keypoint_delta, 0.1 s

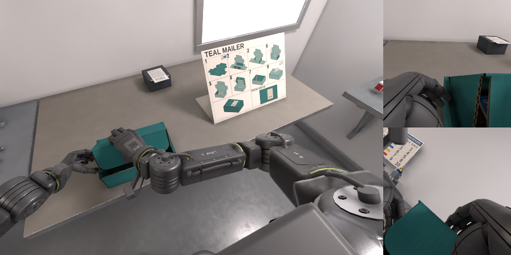R -209 431 292, -51 77 39, -55 -64 53, 53, tips 16 4 104, 18 70 105, 3 69 105, -10 70 102, -23 72 92. L -301 496 286, 59 71 38, 56 -3 -83, 51, tips 13 -7 105, 18 -72 105, 3 -71 105, -10 -72 102, -23 -73 92. Base. Camera 582, 0 75 66, 100 0 0

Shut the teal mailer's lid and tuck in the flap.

R500515506490492510497493502t497505500i500498500m500499500r500500500l500500500 L500505501498500502503501494t495500499i497502500m500500500r500500500 B500500500
